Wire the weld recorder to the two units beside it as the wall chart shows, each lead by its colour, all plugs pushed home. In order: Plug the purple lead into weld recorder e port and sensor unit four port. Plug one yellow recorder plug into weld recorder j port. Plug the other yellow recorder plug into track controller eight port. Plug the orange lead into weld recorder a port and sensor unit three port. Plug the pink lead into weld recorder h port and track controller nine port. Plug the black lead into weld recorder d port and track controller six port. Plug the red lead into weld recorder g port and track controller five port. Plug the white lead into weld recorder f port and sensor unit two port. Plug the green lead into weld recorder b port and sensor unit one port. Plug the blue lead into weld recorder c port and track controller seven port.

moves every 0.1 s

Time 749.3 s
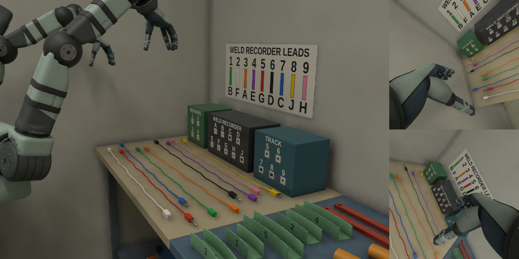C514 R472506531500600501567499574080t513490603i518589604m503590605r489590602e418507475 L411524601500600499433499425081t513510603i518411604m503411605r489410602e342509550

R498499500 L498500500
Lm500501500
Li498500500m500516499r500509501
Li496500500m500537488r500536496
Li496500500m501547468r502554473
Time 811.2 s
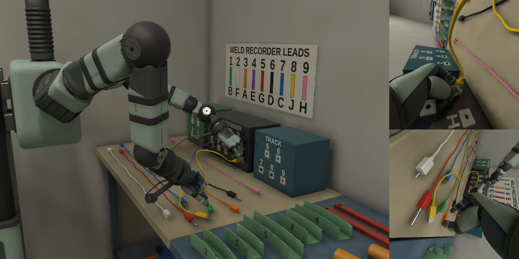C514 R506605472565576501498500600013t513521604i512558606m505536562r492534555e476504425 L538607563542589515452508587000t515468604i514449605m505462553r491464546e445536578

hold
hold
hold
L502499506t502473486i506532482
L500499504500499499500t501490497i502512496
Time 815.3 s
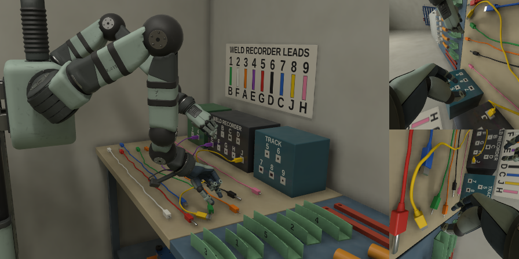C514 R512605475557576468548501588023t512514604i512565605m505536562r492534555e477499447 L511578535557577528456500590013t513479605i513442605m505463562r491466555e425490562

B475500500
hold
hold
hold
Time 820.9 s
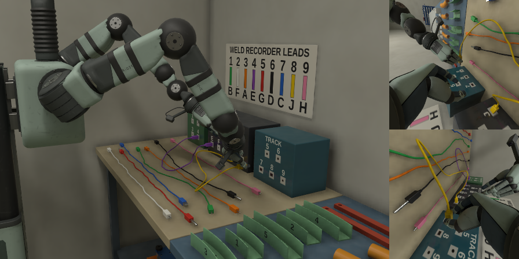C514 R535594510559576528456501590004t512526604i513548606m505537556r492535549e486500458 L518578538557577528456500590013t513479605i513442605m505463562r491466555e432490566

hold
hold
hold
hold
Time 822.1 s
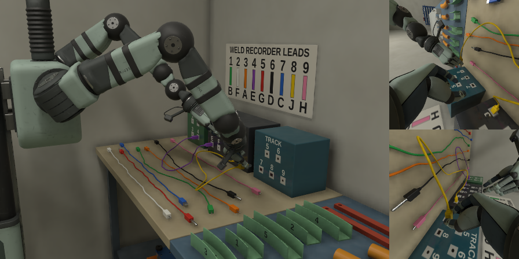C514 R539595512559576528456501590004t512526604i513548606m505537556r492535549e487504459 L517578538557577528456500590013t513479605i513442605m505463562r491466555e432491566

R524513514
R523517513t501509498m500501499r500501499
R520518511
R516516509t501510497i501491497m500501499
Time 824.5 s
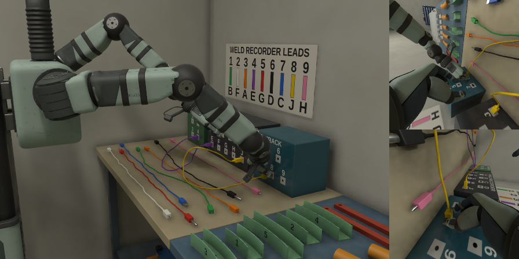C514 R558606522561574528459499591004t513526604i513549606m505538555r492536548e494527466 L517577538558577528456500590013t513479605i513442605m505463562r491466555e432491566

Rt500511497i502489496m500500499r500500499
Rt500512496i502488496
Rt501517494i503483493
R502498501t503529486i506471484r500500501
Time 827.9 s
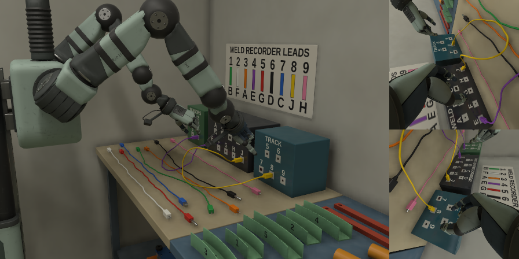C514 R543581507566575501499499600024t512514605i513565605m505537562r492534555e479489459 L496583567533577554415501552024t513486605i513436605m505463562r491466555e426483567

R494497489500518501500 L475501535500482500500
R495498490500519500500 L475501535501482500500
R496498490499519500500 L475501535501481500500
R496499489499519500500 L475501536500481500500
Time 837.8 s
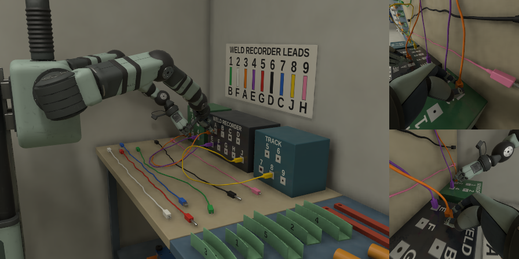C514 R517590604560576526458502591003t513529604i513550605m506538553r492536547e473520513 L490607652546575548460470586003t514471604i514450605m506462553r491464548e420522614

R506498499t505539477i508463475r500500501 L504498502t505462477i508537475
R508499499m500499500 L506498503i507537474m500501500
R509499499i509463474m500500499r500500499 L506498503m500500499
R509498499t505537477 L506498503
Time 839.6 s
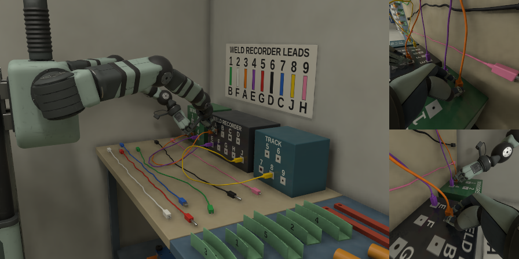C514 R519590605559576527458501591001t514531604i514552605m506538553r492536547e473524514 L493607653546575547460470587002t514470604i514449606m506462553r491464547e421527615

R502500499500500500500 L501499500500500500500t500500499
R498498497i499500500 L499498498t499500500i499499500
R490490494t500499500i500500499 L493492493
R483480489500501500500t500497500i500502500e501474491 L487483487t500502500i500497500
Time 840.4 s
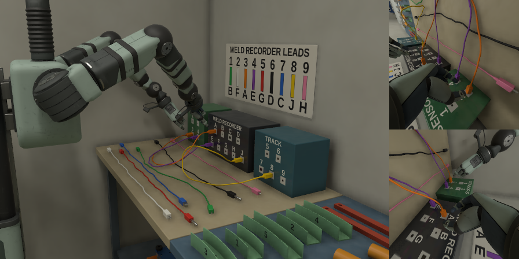C514 R510580591559578519472498596014t513522604i513559605m506537558r492534552e473502504 L482596646542574552448472581013t513478604i513442605m506463557r491466552e417504610

R500496464502517506500m500500504r500500504 L482492495499484497500m500500505r500501504
R508498465502517506500i500499500m500499503 L488495499499484497500m500500502
R514499466502517505500m499499503 L493496500499484497500m500500502
R516499466501517505500m499500502 L496496501499484497500
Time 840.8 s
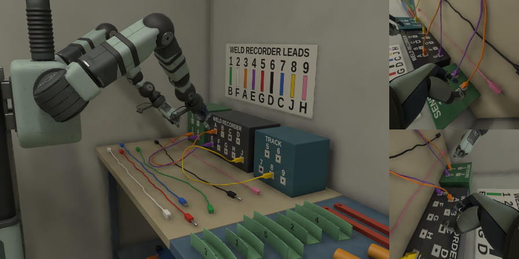C514 R514579576556583507498493600013t513521604i513558605m505536562r492534555e474496496 L477594646532573560429476566013t513479604i512443606m506464561r491467555e414497607

R518499466501517505500 L498497502499484497500
R519499466502517505500e508499482 L499498504499484496500
R520499466502517505500 L499499504500484496500
R520500466502517506500 L500499504500484497500
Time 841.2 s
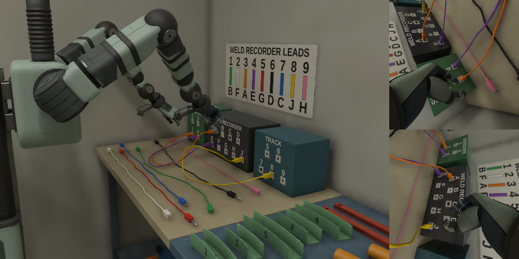C514 R521579563550587497521491597013t513521604i513558605m505537562r492534555e477494488 L476594648521573565415480550013t513479604i512443606m506464562r491467555e415495605

R520500466502517505500 L501499504499484497500
R520500466502517505500 L501499505499484496500
R520499467502517505500 L500499505500484496500
R520499467502517505500 L500499505500484497500
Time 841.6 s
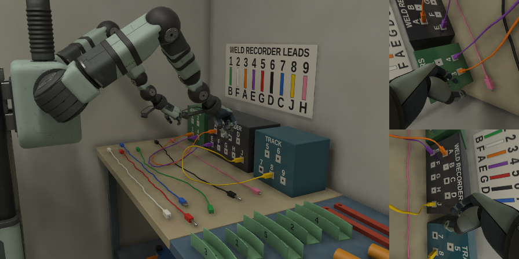C514 R531580546540591488549490587013t513521604i513558605m505537562r492534555e479493481 L476594651507573568404486525013t513479604i512443606m506464562r491467555e417495603

R520499467501517505500 L500499505499484497500
R521499466502517506500 L500499505499484496500
R520499466502517506500e507505486 L500499505500484496500
R520500466502517505500e507506487 L501499505499484497500
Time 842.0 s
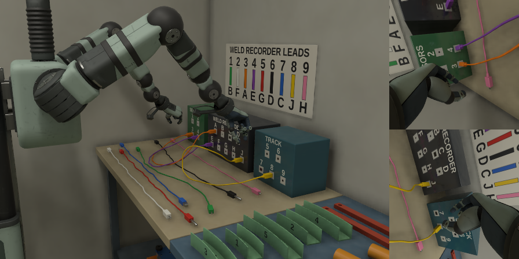C514 R540580531527594482570493571013t513521604i513558605m505537562r492534555e481493475 L476594654494574567400491501013t513479604i513443606m506464562r491467555e420496600

R520504466502517505500e507508490 L501499505499484497500
R519510466501517505500e508511492 L500499506500484497500
R515520471501515504500 L499502505500484497500
R510530475501512503500 L498506505499484496500
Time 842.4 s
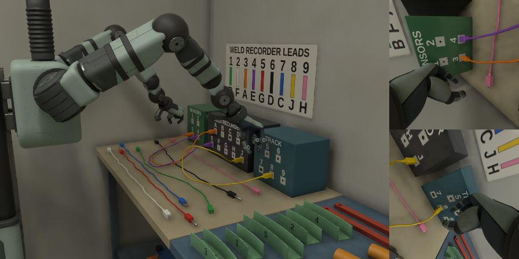C514 R547587518516596479585497552013t513521604i513558605m505537562r492534555e484498470 L476595657481575563403496476013t513479604i512443606m506464562r491467555e424499598

R506536480501509502500 L496515504499485496500
R502538486501506502500 L495523503499486497500
R500534490501504501500 L494526502500489498500
R500527492501503500500 L495523500500492498500
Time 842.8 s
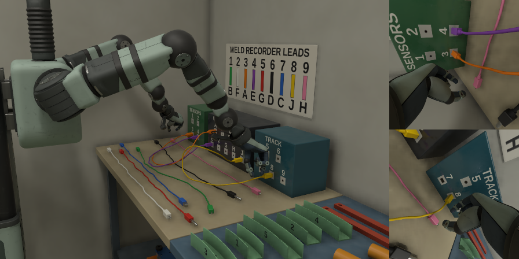C514 R549602512512597479590499544013t513521604i513558605m505537562r492534555e488507470 L474605658472577558409499458013t513479604i512443606m506464562r491467555e429508599

R499515495500502500500 L496513499
L497504499
R498498500500500500500 L498499500500500500500
hold
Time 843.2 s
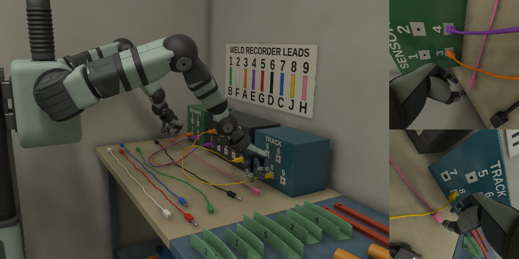C514 R548605511511597479590499543013t513521604i513558605m505537562r492534555e489509471 L473607658472577557410500456013t513479604i512443606m506464562r491467555e430511599

R499500499 L499500500
R499505499501499497500 L499506500500499501500
R498511498501499495500 L499512500501498501500
R497515498500499495500 L499515500501498501500
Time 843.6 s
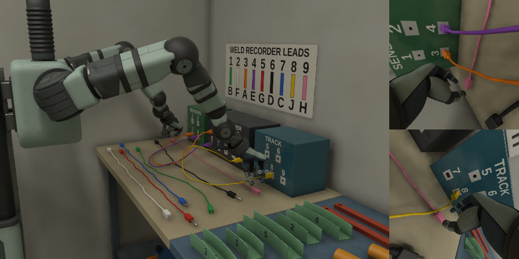C514 R548608511516597480590495544013t513521604i513558605m505537562r492534555e490511471 L473611658470576557411499455013t513479604i512443606m506464562r491467555e432514599

R497516499500499496500 L499515500
R498515499 L499514500
R499514499501500499500 L499512499
R499508499 L499506499
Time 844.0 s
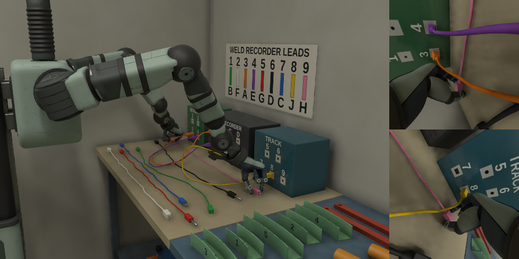C514 R548614511519596480589492545013t512522604i513558605m505537562r492534555e491515472 L473616658469576557411499454013t512479604i512443606m506464562r491467555e433519599

Rt500500501
hold
R499502499 Lm499500501
Rt501500500i500499500 Lt500498500i500503500
Rt500504500i500495500 Lt500495500i500506500
hold
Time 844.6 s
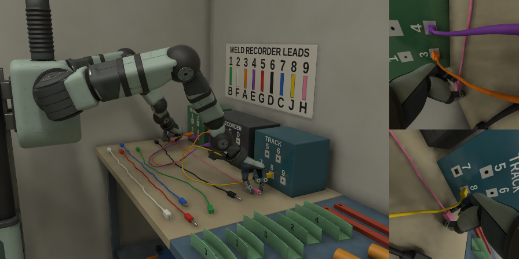C514 R548614511519596480589492544011t512523604i513557605m505537562r492534555e491516472 L473616658469576557411499454010t512477604i512444606m505464562r491467555e433520599

Ri500495500 L499501500t500495500i501508500
Rt501505500i500495500 Lt500496500i501508499
Ri500495500 Lt500496500i501509499
Rt502505500i501495500 Lt500499500i501506499
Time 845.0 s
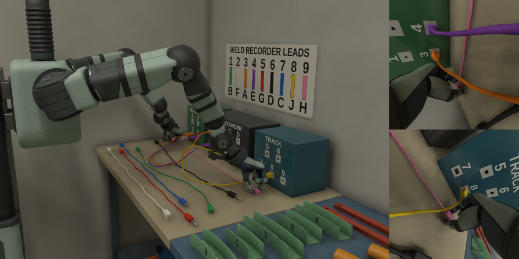C514 R548614511519596480589492544005t511526605i513551606m505537562r492534555e491516472 L473616658469576558411499454004t512473605i513449606m505464562r491467555e433520599

Rt501502499i500498499 Lt501494498i502509497m500500499
Rt502508498i501492498m500500499 Lt501488496i502514495m501500497r500500498
Rt502514496i502487495m500500497r500500497 Lt502485494i503516493
Rt503517495i503484494 L498500499i503516494m500500497r500500497
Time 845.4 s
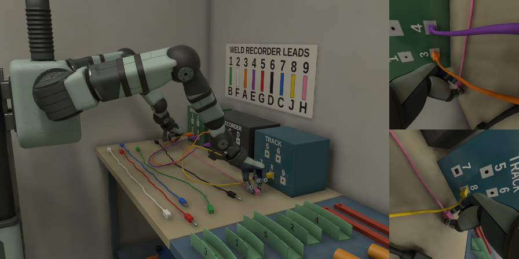C514 R548614511519596480589492544004t511527604i513549606m505537562r492534555e491516472 L473616658469576558411499454003t513472604i513450606m505463561r491467554e433520599

Rm500500497 L495492495499500501500m500500497
Rm500500497r500500498 L490484490498501502500r500500498
Rr500500498 L482485479497502506500t501490497i501512496m500500497r500500498
R499501497m500500497r500500498 L473492467495503510500t501494499i501508498r500500498
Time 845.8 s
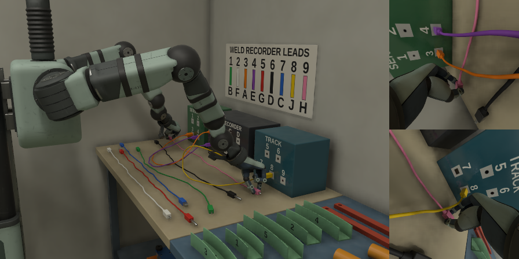C514 R548614511519596480589492544003t511527604i514548605m505537558r492534551e491516472 L469612653467576556411494456002t513472604i514450606m505463557r491466551e432512598

R502501492500500502500 L471495460494503511500t501493498i501509497m500500497r500499498e495477493
R504500485499500503500m500500498r500500498 L472495458494503511500t501491498i502511497r500499498
R504500485496500500500m500500498 L475496455495502510500t501489497i502512496
R503500488491501497500 L477496452496502510500t501487496i502513495m500499498r500499498
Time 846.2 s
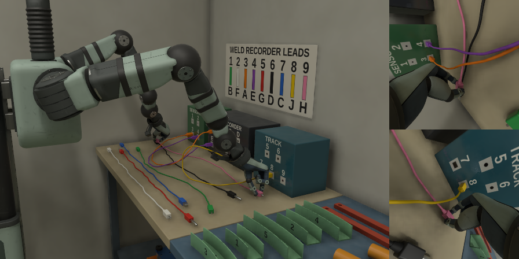C514 R550614507517596478589494545003t511527604i514548605m505537555r492534549e491515470 L457610635458575551411476461003t513473604i514451606m505463554r491466549e431503593

R502501491487501496500t503511497i501490497m500500498r500501498 L479497452496503510500t501486495i502514494
R502502492485501495500t503513496i501488496 L481497452496504509500t502484495i502515494r500499499
R502502491484501495500t502514496i501487495m500501498 L483497451497504507500r500499499
R502501490485501495500t503516495i502485494r500501499 L485497450498505506500t501490497i502511496
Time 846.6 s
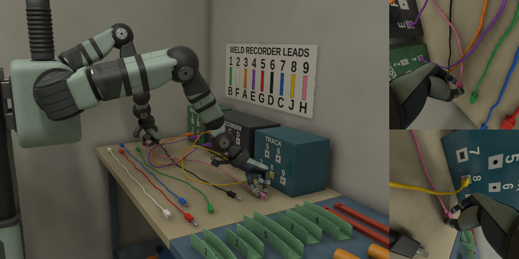C514 R551614503523588458590497544003t511527605i514548606m505537553r492535547e490517480 L448609613451571550413463468003t513472604i513451606m505462553r491464547e433498582

R500496491488501496500t502516495e498508516 L488497448499507505500t501491498i502510497
R499491494492500497500 L492497447499509504500t501492498i502509498r500500501e506498470
R498489497496494499500t502511496i501490496 L497497447499511502500t501490497i502510497e506503480
R497488499498488499500t502508498i499493498m500500501 L502497448499512501500t501493498i501509497m500500501e507509490
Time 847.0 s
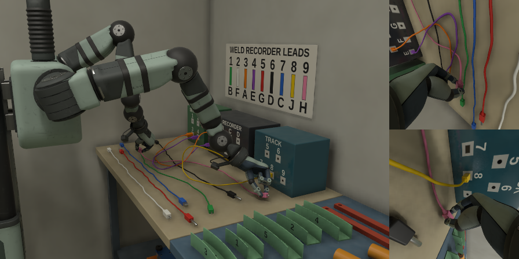C514 R552611499528581448588499547003t511527605i515548606m505538552r492536546e489516483 L445607591455569556412458481003t513472605i514450606m505462553r491464547e436496570

R497491500499485499500r500500501 L509498450500514500500e509514495
R497495500500483500500t502508498m500499502 L515498454500516500500r500500501e509516496
R497496499500483500500r500500502 L519497460500517500500m500500501e507510491
R497496499500483500500 L522497466500518500500
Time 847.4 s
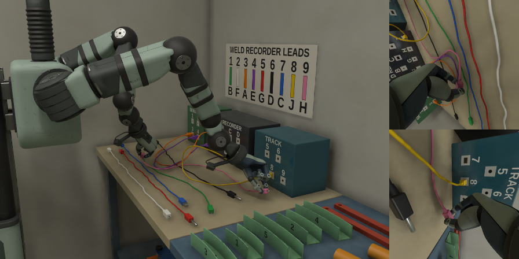C514 R551609499540580455574500567003t512527605i513549606m505537554r492536548e489510476 L452606571469570565410457502004t513473605i514451606m505462554r491464548e439502566

R497496500500483500500 L523497473499519499500e502503492
R496495500500483500500 L523497480499518497500e502506506
R496496500500483500500 L523497488498518496500e501505513
R497496500501483500500 L524497494498518495500e499501516
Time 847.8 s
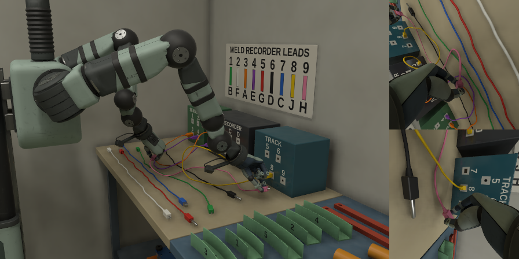C514 R551607499550580467555500584003t512527605i513549606m505537554r492536549e488506469 L464605562490571570412460528004t513473605i514451606m505462554r491464548e440503566

R498496500501483500500t500507498i502491497 L524497497497517495500
R498496499500483500500 L524497498497517494500
R499496500500483500500 L525496502497517493500
R499496501500483500500i501492497 L526496505496517494500e490497530
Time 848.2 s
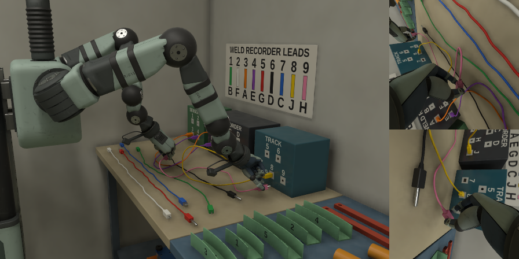C514 R551606500556580481532500595003t511527605i514549606m505537554r492536549e488506463 L476604561514574566420469551004t513473605i514451606m505462554r491464548e438502575

R500497502500483500500 L527497507494516494500e488500536
R500498502500483500500 L528497509494516493500t500490497i501509497
R501499502500483500500 L528498511493516493500t500489497i501510497m500500499r500500499
R501499501500484500500 L530499511493516494500t500488496i502514495
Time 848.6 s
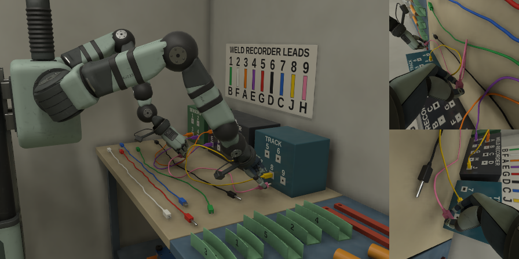C514 R551606501559580496507501600003t511527605i514549606m505537554r492536549e489508460 L489603564536577553432482571003t513472605i513451606m505462554r491464548e432503591

R501498501500484500500 L535500510493516494500t501487496i503515495
R502498501500483500500 L539501508493516494500t502486495i503517494m500500499r500500499
R502498502501483500500 L542503506493514494500t502485495
R502499502501484500500 L542505505494512496500i502517493e508530504
